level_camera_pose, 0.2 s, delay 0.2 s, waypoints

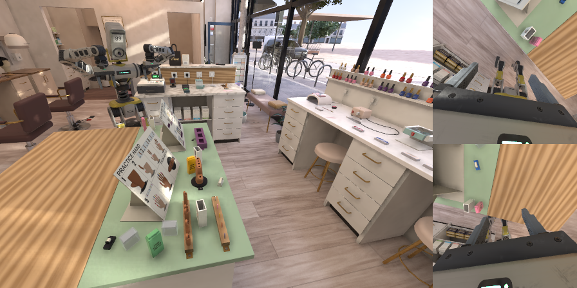R -708 286 1218, 0 100 0, -76 0 -65, 70. L -521 287 1570, 0 100 0, -73 0 -68, 110. Base. Camera 696, 1 51 86, 100 -2 0
R323572555500600500424500435070 L370572642500600500427500432110 B500500500

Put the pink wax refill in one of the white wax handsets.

R347606583500600500411500454052 B499500500
